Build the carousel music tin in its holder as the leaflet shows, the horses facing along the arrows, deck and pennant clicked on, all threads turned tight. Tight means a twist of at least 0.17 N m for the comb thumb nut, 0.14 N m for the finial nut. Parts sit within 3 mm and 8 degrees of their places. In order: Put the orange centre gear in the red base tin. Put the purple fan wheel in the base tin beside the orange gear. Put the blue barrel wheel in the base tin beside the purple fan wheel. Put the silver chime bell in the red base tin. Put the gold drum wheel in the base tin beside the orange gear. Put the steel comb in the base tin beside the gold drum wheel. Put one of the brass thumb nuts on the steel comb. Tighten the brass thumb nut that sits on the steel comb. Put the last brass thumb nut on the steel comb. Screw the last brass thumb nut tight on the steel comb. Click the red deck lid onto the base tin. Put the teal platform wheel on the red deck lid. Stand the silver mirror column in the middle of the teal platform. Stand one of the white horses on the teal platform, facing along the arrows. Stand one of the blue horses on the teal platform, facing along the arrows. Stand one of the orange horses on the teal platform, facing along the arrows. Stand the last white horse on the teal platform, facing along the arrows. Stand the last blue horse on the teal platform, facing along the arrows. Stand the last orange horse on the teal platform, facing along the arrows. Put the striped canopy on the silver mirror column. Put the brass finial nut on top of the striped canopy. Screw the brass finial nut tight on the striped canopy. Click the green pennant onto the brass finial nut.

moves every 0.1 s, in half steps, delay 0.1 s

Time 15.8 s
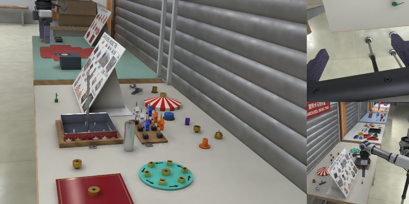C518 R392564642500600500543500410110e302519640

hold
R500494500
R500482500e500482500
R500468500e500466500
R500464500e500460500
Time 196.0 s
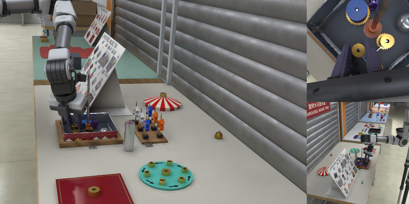C518 R447614530518589543594498465023e421518583

R505500497501614502500
R505500497502612501500e431466553
R504500495501612502500e406494573
R502500494500614500500e385510581
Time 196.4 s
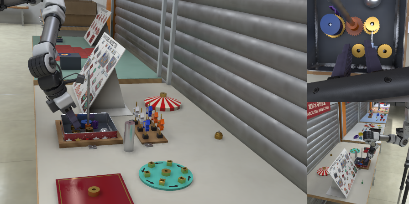C518 R449613530544588514532499405022e406508594

R500500494500614500500e398490556
R499500496500612500500e426456526
R499500496502604501500e463438500
R499502498502594501500e490436483
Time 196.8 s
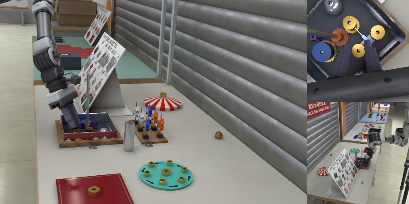C518 R449614529543589484464500407022e392505601

R499500498500572500500e510446474
R502500501501540498500
hold
hold
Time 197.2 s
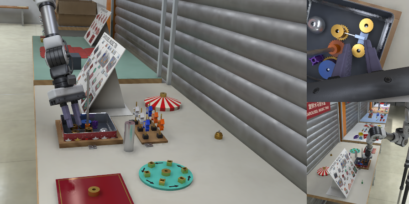C518 R448614528533589468429501430022e392494597

R502500501500500500510
R502500501500500500509
Re493512508
hold
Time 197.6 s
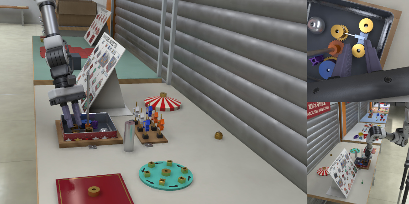C518 R448614528533589468429501430027e393494596

hold
R500496500
R500492500500498500500e490502505
R500492500500474500500e465548534
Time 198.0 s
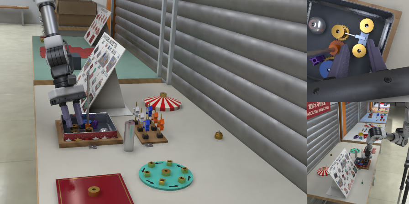C518 R448613528533589468429501430031e392495598

R501498502500444500500
R503498503500414500500
R505498506501398498500
R505498506501388498500
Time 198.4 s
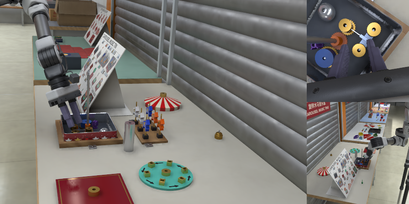C518 R449612529543589484465500406031e384511606

R503500505501386498500
R501500504500384500500e586592460
R498502506500386500500
R496502505502386501500e588570442
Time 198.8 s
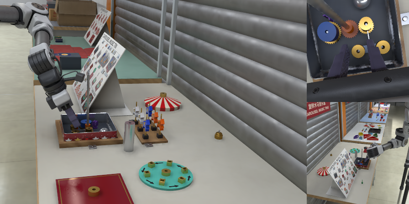C518 R449612530543589519542499409031e392535604

R493502504501386502500e591526437
R493500504501384502500e597462437
R494500505502384501500e588426442
R493500502502384501500e569420449
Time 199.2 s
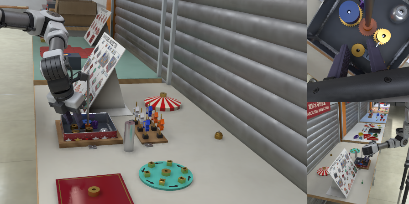C518 R447612531516589543594500466031e410540592

R494500500500386500500e544440463
R494498498501396498500e525462478
R496500499500410500500
R496504499500442500500
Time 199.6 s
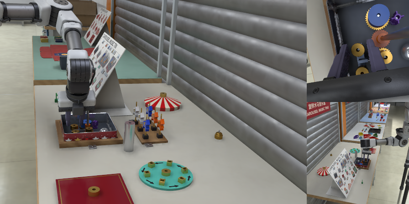C518 R446612531483589542592499539031e421528584

R498510499500474500469
hold
hold
hold
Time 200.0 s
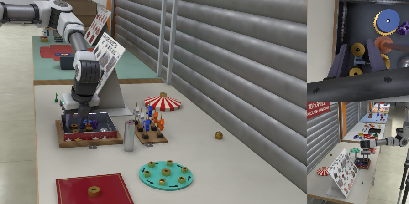C518 R446614530475589538583499555030e420530584

hold
hold
R500500500500504500500
R501500502500526500500
R503500503500556500500
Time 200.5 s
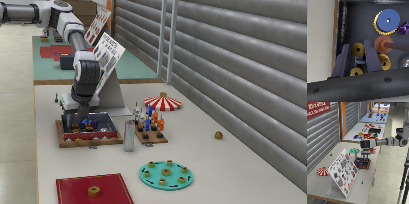C518 R446614530476589539584499555023e420530584

R505500504500584500500
R506500502500602500500
R508500502500612500500
R508500500500614500500
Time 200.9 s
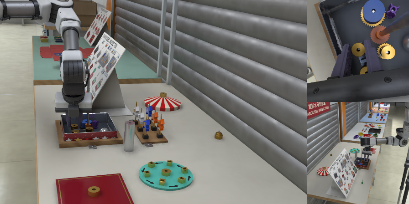C518 R446614531498589545600499506023e421524583

R508500500500612500500
R507500498500612500500
R507500498500614500500
R506500495500614500500e427460550
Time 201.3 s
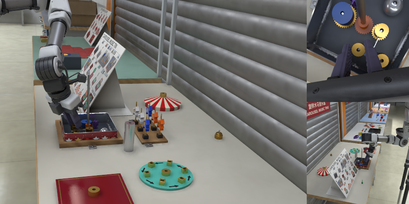C518 R448613530531589534574499433023e416513587

R504502495500614500500e400496571
R500502494500614500500e387510575
R500502494500612500500e404482551
R499502496500610500500e439448516
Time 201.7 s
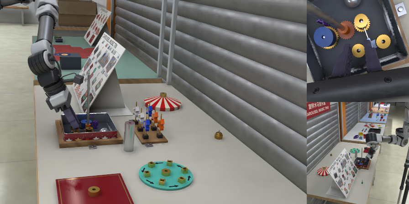C518 R449613529547588502504500400022e398508599

R497502495500600500500e470440496
R497502497500588500500e497442480
R498500499500560500500e508458479
R502500501
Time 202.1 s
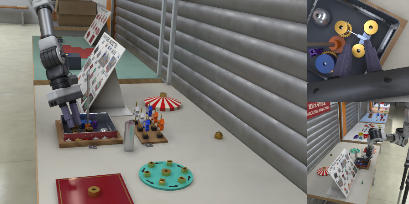C518 R448614528537589472438501421022e391498599

hold
hold
R502500501500500500510
R502500501500500500509
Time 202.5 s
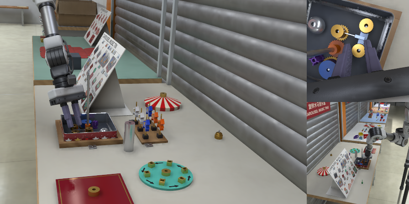C518 R448614528533589468429501429022e392495598

Re494510507
hold
hold
R500496500
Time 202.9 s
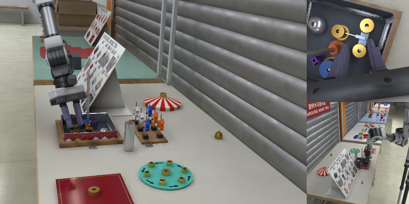C518 R448614528533589468429501429031e391496599

R498492499500498500500e488506507
R498492499500474500500e463554535
R499498502500442500500e449606554
R505500504500412500500
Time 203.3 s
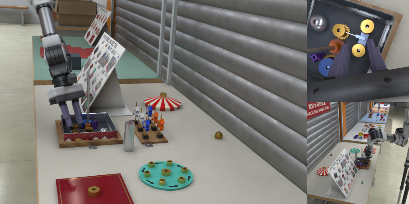C518 R448613528536589472438501422031e388499601

R507498506501394498500
R505498506501386498500
R501498504501384498500
R501500504500386500500e584592460
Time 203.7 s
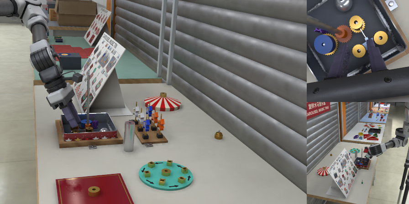C518 R449612530547588502506500400031e385527607

R498502506500386500500
R496502505502386501500e594552442
R493502504501386502500e602496436
R494500505501386502500e602442436
